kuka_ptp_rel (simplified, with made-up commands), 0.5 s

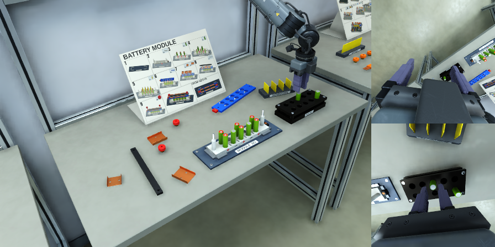R joints -1 67 -82 123 -11 -55 44, 67 -266 104, 0 0 -100, -78 62 0, 28. L joints 115 -8 -125 114 -46 9 -152, 319 -39 348, 0 0 -100, 0 -100 0, 94. Torso joints 710. Base. Camera 1215 -317 747, -75 -30 -59, -31 95 -8

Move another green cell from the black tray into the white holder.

R: PTP_REL {A1 -0.14, A2 -1.93, A3 -0.25, A4 -3.57, A5 1.23, A6 1.55, A7 -1.31}
